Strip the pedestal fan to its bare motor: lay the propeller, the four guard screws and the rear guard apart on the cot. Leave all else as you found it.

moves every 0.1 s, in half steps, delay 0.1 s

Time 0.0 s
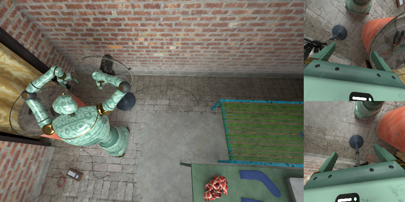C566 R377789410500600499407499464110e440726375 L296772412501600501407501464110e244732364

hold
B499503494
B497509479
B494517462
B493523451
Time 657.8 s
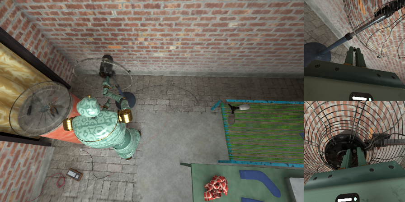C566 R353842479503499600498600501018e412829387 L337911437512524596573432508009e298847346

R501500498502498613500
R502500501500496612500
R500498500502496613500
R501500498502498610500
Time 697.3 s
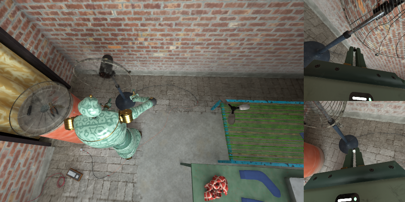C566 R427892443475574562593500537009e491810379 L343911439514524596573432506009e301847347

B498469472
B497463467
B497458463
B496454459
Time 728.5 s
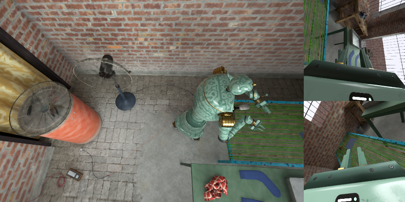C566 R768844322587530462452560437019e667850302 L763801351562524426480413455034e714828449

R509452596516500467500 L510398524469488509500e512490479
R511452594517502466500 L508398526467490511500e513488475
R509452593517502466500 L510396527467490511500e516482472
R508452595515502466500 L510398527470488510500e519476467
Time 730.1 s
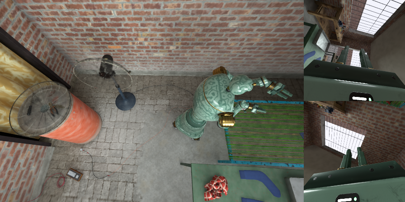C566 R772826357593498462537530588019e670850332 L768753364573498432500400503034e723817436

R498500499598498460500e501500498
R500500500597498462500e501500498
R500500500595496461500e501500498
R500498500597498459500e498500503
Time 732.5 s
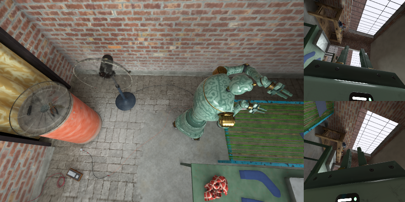C566 R772827357592499461518413546019e670850333 L768752364573498432500400504034e729791463

Re524496473
hold
hold
hold
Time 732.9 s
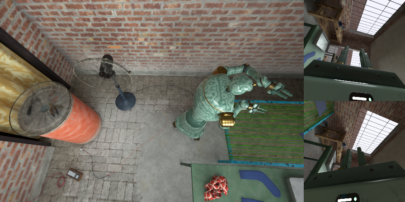C566 R772827357592499461518413547019e673850329 L768752364573498432500400504034e729791463

hold
B495499505
L500500500 B487498512
B478497521
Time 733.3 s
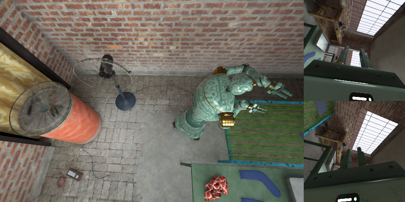C566 R771827359593499463518413547019e672850329 L767753366575498433500400504034e725791464

B470495529
B462493536
B456492543
B449490549
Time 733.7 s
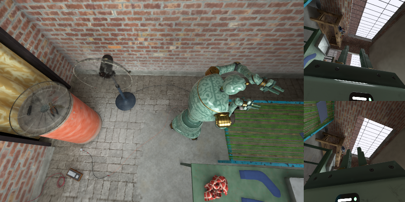C566 R756827371596499473512413548019e661850331 L751753378581498442500400504034e700791471

B444489554
B439488559
B435487563
B433486565
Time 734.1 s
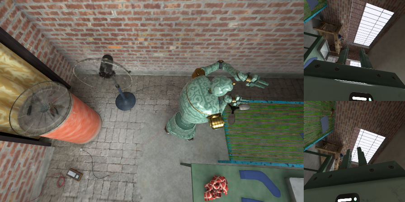C566 R729827388599499490504413550019e643850332 L724752394590498457499400504034e657791477

B431486567
B431486567
B432486566
B434486565
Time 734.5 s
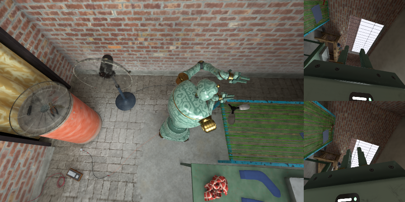C566 R696826402599498510494413550019e623850329 L689752406597498476498400503034e608791474

B437487561
B440488557
B445490553
B452491548
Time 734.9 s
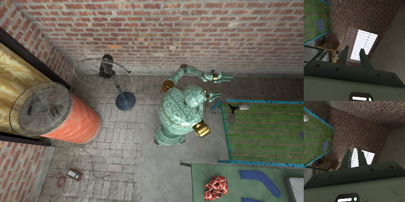C566 R665826407596498528485413548019e606850324 L657752410600498493498400503034e565791463

B458492541
B464494534
B472496526
B481497519
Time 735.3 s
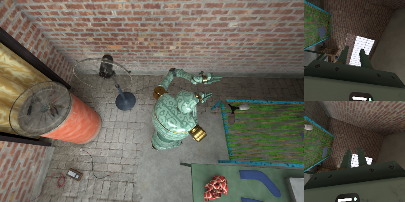C566 R647826408593498537480413546019e598850320 L640752410600498503498400503034e545791455

B490498510
B496500504
B497503504
B494506510
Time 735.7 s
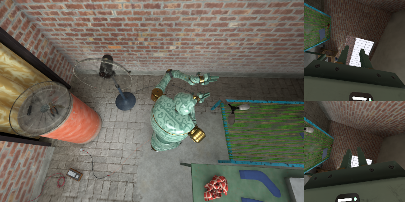C566 R643827409592499540479413545019e595850318 L635753411600498506498400503034e537791451

B489510516
B484513521
B480516527
B477519532
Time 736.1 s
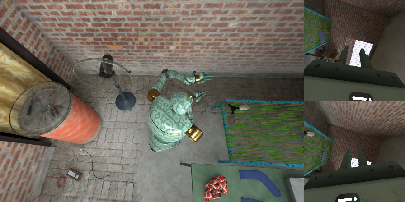C566 R631827414590499545477413544019e589850320 L623753416599498511497400503034e526791451

B474522536
B471524540
B468526544
B466528548
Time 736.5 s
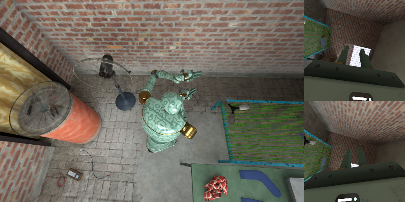C566 R601827426583499556471413541019e571850327 L593753426597498524497400502034e489791448

B463529551
B461531554
B460532555
B459533556
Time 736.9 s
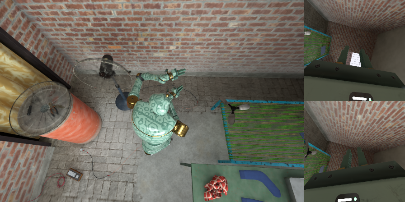C566 R569827433574499567466413536019e555850331 L561752432593498537497400502034e460791441

B458533557
B458533557
B458533557
B459533556
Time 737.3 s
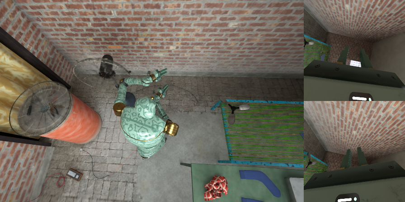C566 R527827436562499579460413530019e531850333 L520752434585498553497400501034e419791425

B460532555
B462530552
B464529549
B466527546
